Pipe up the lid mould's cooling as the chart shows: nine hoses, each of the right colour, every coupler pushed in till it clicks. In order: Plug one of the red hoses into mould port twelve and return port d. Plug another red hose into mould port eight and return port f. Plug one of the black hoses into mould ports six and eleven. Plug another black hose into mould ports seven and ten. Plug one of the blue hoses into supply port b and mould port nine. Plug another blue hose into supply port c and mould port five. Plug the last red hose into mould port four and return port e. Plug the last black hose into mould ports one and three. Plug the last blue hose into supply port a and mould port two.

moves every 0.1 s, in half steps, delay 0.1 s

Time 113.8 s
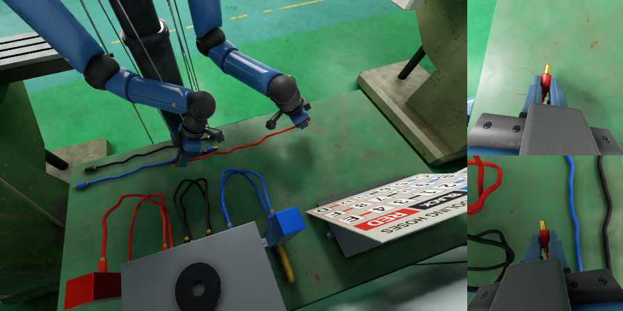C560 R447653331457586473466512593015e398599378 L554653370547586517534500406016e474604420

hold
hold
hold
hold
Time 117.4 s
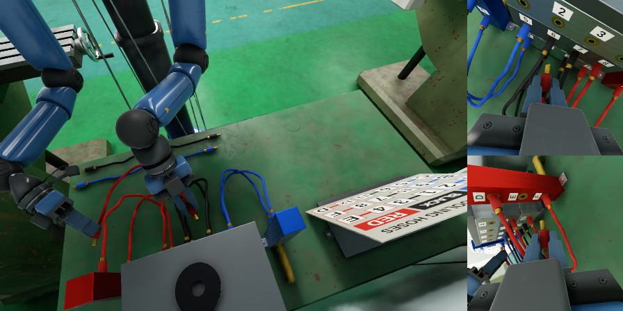C560 R411637271574555462440580500015e368602371 L464628282527586456414500449015e463595383

R552510455494478485500 L440480444501530502500
R548506467497482488500 L454482454501526502500
R537502480497488492500 L469488473501518502500
R522500490498494497500 L484492487500510500500
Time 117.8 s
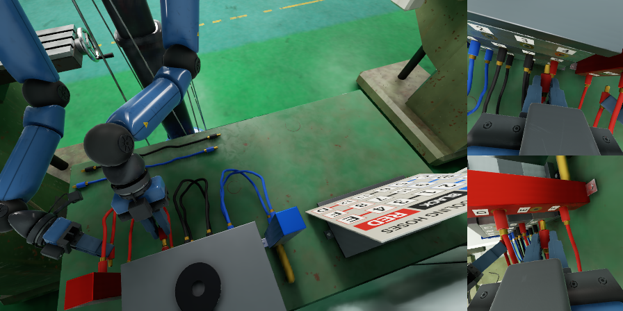C560 R421639262585545473451586487016e369597355 L452625270516586452405500468015e460590375

R509498499499498498500 L494494495
R503498501 L497496499
hold
hold
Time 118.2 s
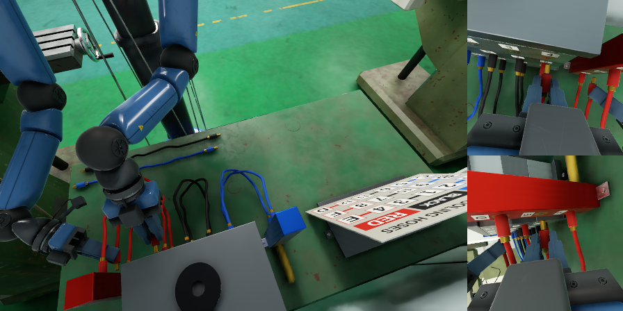C560 R423639261586543474452587486016e369597354 L451624269515586452404500471015e460590374

hold
hold
R503498501 L503500501
R503498501 L503500501
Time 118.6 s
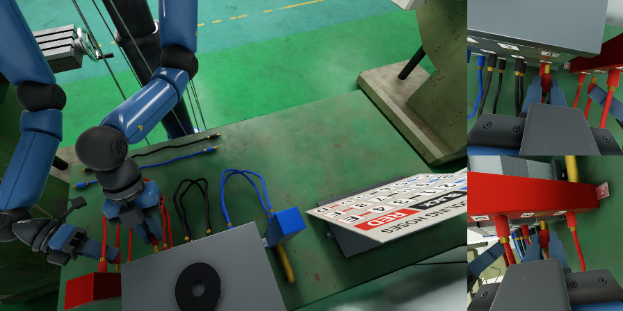C560 R423639261586543474452587486016e369597354 L451624269515586452404500471015e460590374

R502500499
L500500500
hold
hold
